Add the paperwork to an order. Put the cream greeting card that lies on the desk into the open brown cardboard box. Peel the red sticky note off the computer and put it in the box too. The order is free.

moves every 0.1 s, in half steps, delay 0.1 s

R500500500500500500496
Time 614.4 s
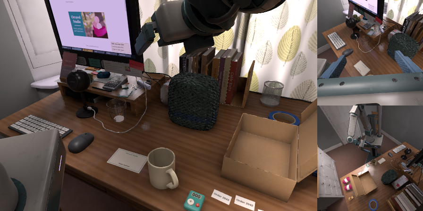C531 R505531350465551578591498542110e454450293

R497508503497504499500
R492520507494508496493
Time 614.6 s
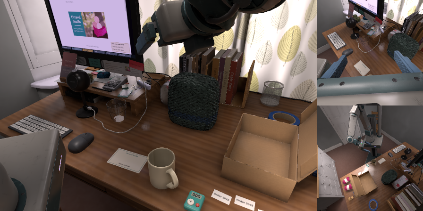C531 R505532350466552578591498541106e454450293

R484536515488514492500
R479550519482520488492
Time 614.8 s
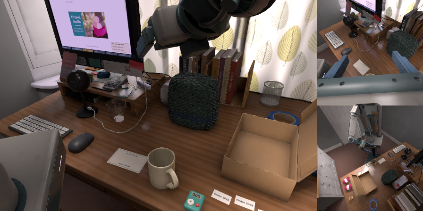C531 R504535351471556578593497537099e451449293

R474560523480524486500
R474564523479526484492
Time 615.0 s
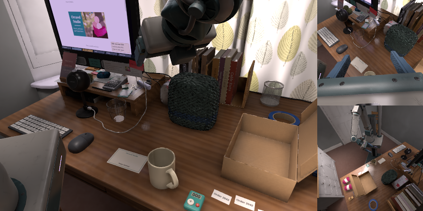C531 R501542354481563576596495529091e447448294

R474564523477526485500
R474564523477526485492
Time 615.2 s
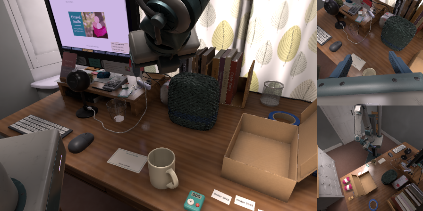C531 R498549356492569572598491520083e442447295

R477564524479526484500
R484562525479526484492
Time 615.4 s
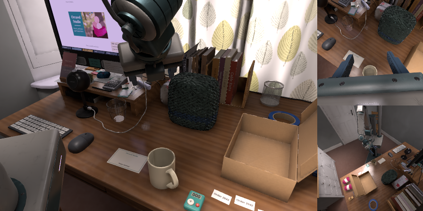C531 R496555359502575566598487511075e440446296

R495560532477528485500
R504558544477528485491
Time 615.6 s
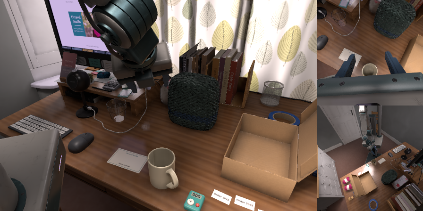C531 R495562362513580559598482503067e440447298

R505548541482522486500
R500534528488514490500
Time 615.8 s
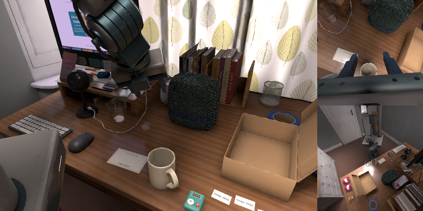C531 R495568367522583552597477496058e444448302

R496524519491512493500
R496520517493512494500
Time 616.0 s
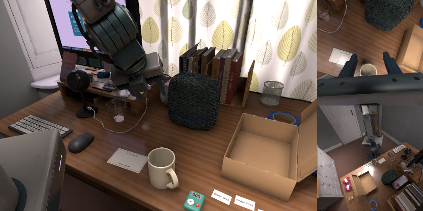C531 R495570369526584548596474493058e445448304

R494522517494510496500
R495522515492510495492
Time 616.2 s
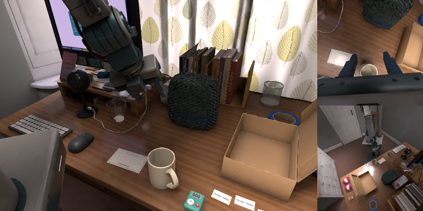C531 R494573371529585545596473490058e445449309

R492522512492510495500
R485522512492510495500
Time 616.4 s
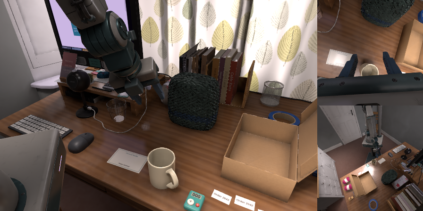C531 R493576372532586540595471487050e442450315

R485522510493510494500
R484524508493510494500
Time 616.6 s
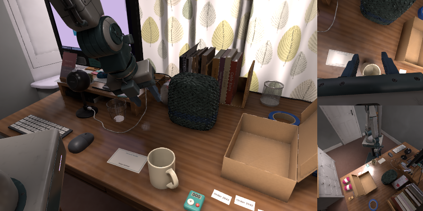C531 R491578373535586537594469485050e438451322

R483524506492510495492
R478528504489512494500
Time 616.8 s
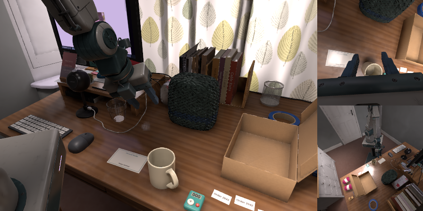C531 R489581374538586533592466482042e432453328

R470534499488514492500
R464540495486516491492
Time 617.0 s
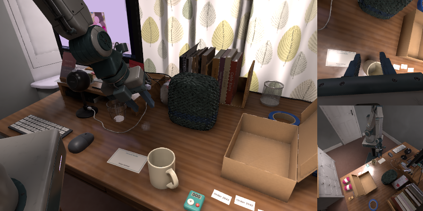C531 R486584374542587527590463479042e423457337

R460546492483520489500
R456554487480524486492
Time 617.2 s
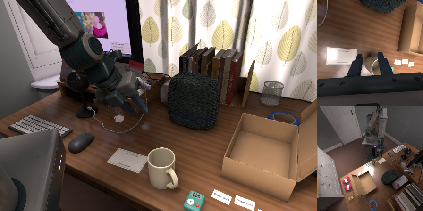C531 R482589373547586519587458475034e412463346

R458558491479524484500
R462558502479526484492
